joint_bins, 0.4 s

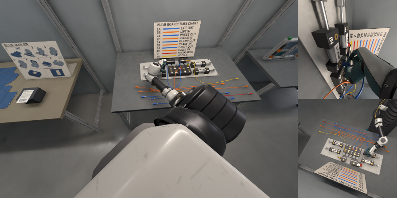R joints 10 29 69 -31 -65 21, 403 -617 69, -38 -67 -64, 87 -50 0, 2, tips 18 35 106, 19 58 108, 7 45 62, -10 43 56, -22 42 51. Torso joints 429. Base. Head -45 60. Camera 39 -52 695, 35 -35 -87, -71 -71 0

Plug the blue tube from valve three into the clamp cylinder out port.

128 127 126 127 129 129 0 127 130 127 128 126 127 128 128 128 128 128 128 128 128 128 128 128 128 128 128 128
